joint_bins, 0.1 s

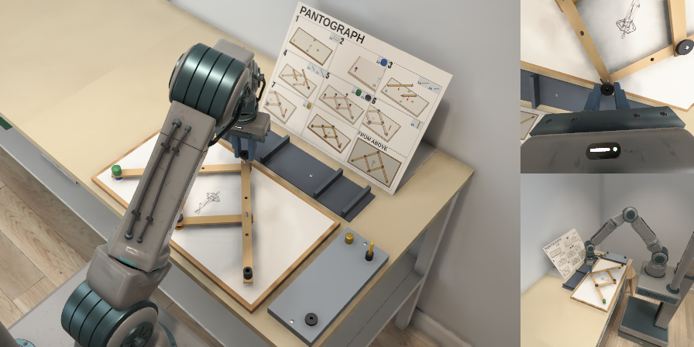R joints -1 40 26 99 -23 46 -163, 557 178 877, 0 0 -100, -36 93 0, 23. Torso joints 496. Camera -96 -452 1853, 49 44 -76, 65 -76 -2

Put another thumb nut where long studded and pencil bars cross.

128 129 128 128 128 127 128 29 128
